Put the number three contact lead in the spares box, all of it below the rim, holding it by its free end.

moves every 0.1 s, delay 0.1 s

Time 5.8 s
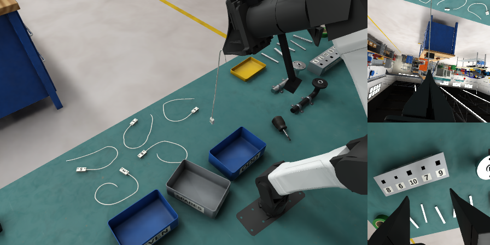C549 R634656483501600497417499445075 L519588371442556559428500430000

L501492454502482504500
L502496455502480504500
L502498457501478504500
L500500459501476503500
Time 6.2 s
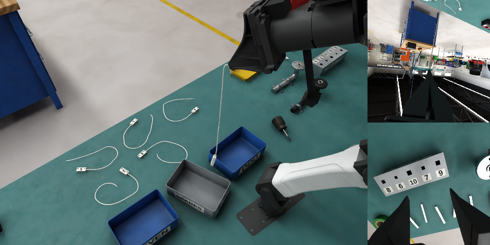C549 R634656483501600497417499445075 L518585353425550543450501413000

L500502467500480502500
L499501475500484501500
L500501487499492501500
hold
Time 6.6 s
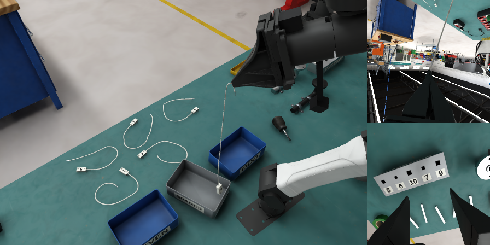C549 R634656483501600497417499445075 L518585341415548522475501403000

hold
L500498499498502501500
hold
hold
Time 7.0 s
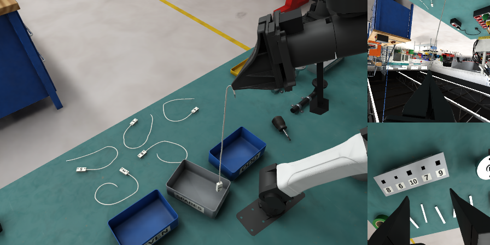C549 R634656483501600497417499445075 L518585340415548521477501403000

hold
hold
hold
hold
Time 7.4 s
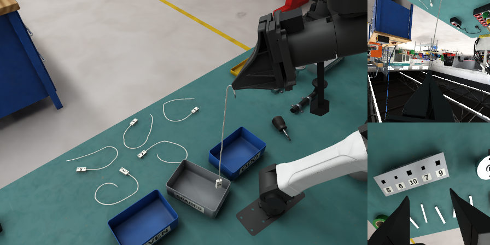C549 R634656483501600497417499445075 L518585340415548521477501403000

hold
hold
hold
hold
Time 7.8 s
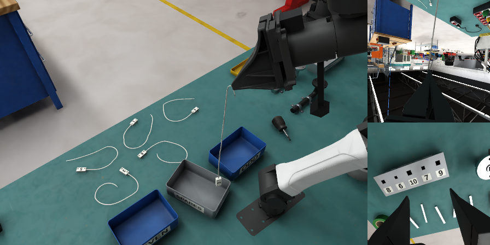C549 R634656483501600497417499445075 L518585340415548520477501403000

hold
hold
hold
hold
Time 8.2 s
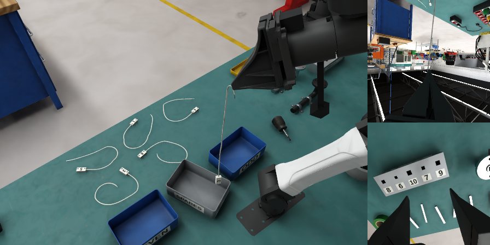C549 R634656483501600497417499445075 L518585340415548520477500403000

hold
hold
hold
hold
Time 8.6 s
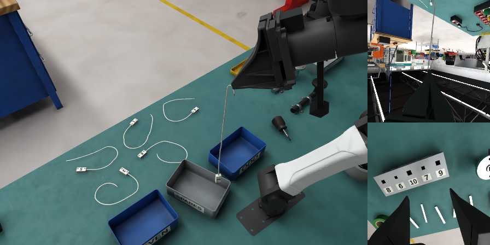C549 R634656483501600497417499445075 L518585340415548520476499403000

hold
hold
hold
hold
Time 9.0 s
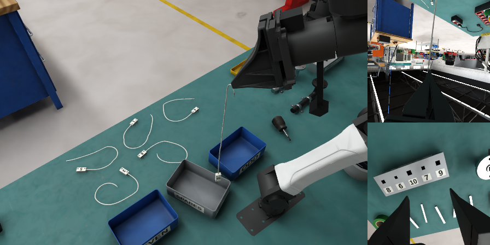C549 R634656483501600497417499445075 L518585340415548520476499403000

hold
hold
hold
hold
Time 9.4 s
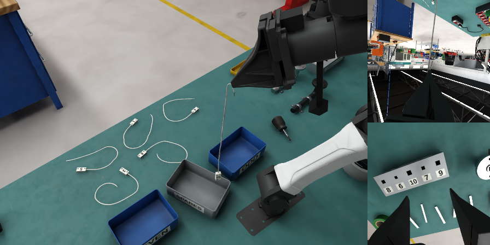C549 R634656483501600497417499445075 L518585340415548520477499403000

hold
hold
hold
hold
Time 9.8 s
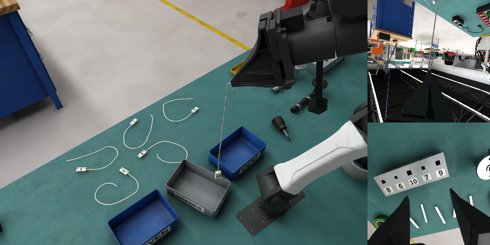C549 R634656483501600497417499445075 L518585340415548520477499403000

hold
L502517500500501495500
L503534498498499489500
L504549497497499484500
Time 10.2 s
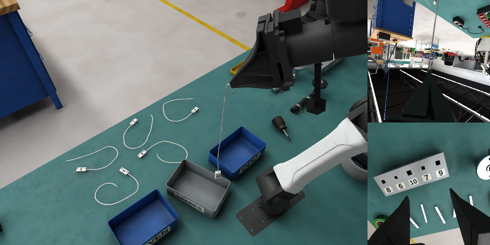C549 R634656483501600497417499445075 L518588340416550520477501403000

L503549498496500485500
L495538502497501489500
L484525509498503493500
L471515515499504496500
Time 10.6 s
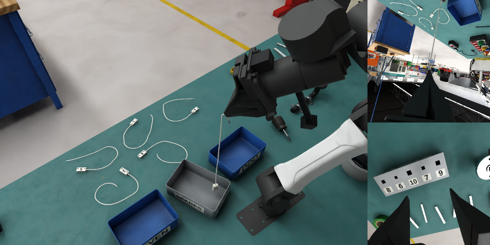C549 R634656483501600497417499445075 L517604340427566518475500403000

L463512520499505497500
L455513525499505496500
L451514528500504496500
L449517528499503495500
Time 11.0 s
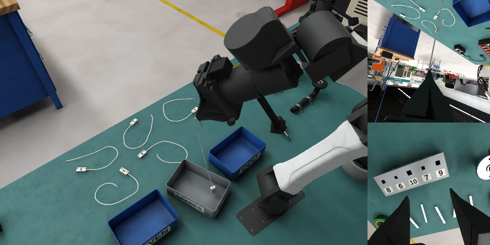C549 R634656483501600497417499445075 L503608349432569524466500406000

L450521526498501494500
L452526525499498492500
L458524522500495492500
L474521512500492494500
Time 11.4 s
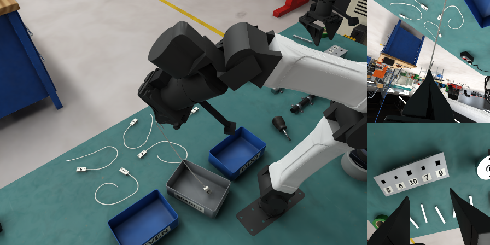C549 R634656483501600497417499445075 L486616360440575527462502408000

L491518503501490494500
L514514491502489495500
L530512484502489496500
L544509477503488496500
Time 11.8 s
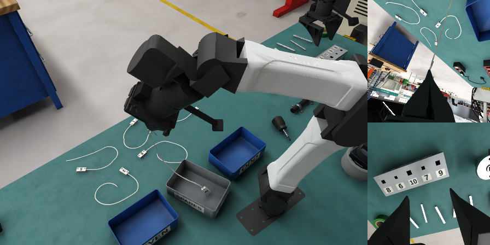C549 R634656483501600497417499445075 L484623359443579522473507404000

L551505473503487497500
L553504469502485497500
L554507467502483497500
L553511470502483495500
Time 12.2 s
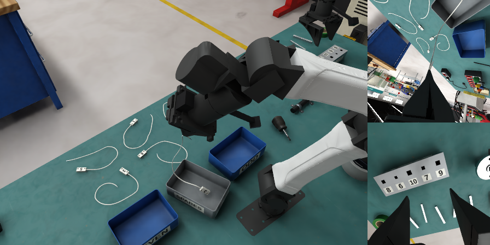C549 R634656483501600497417499445075 L503624349443580517489512401000

L549516472501485494500
L540523477499487492500
L529530484499489491500
L517536492498493489500
